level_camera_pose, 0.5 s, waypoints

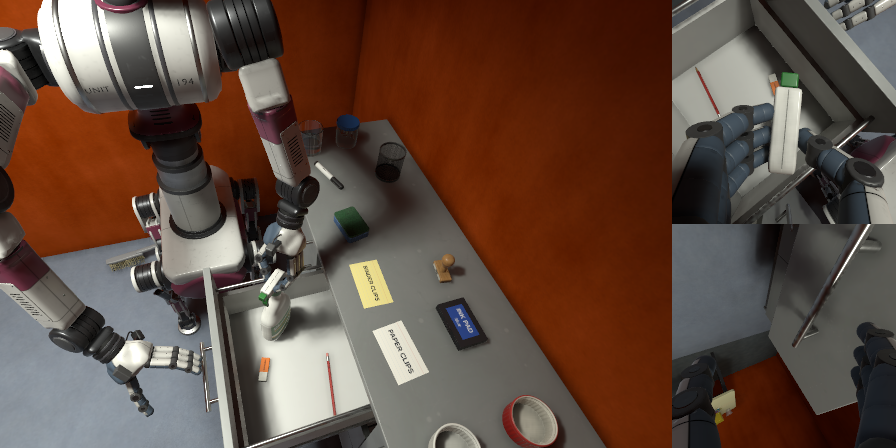R -305 902 243, 68 68 -27, 69 -47 56, 126, tips 0 -75 145, 23 74 147, 0 74 147, -23 74 147. L -86 766 452, -20 86 -46, -91 0 40, 18, tips 0 19 144, 23 -17 146, 0 -17 146, -23 -17 146. Camera 1026, 6 77 63, 100 -8 0
R424725311568568473569453556126t500500500i500500500m500500500r500500500 L478692363480586454409500540018t500500500i500500500m500500500r500500500

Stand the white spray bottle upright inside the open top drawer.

L478692363480586454409500540023t500503500i500497500m500497500r500497500
